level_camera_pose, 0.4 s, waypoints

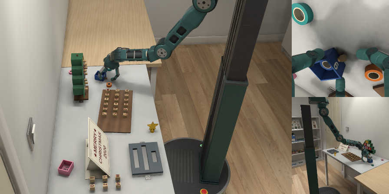R -191 1196 1608, -32 94 10, 20 17 -97, 63, tips 0 -40 152, 34 20 152, -35 20 152. Base. Camera 1228, 3 64 76, 100 -4 0
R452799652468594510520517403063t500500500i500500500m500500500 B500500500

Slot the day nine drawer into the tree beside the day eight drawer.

R452800652468594510520516403055t500502500i493496500m503499500
